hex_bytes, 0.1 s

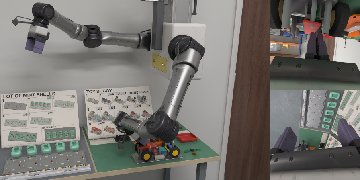R -451 160 1300, -25 95 -19, -60 0 80, 94. L 64 632 1378, 65 72 24, -32 -3 95, 2. Base. Camera 1496, 1 25 97, 100 -2 0

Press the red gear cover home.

8047F980580080080000080B80881B800800800FFE800800800
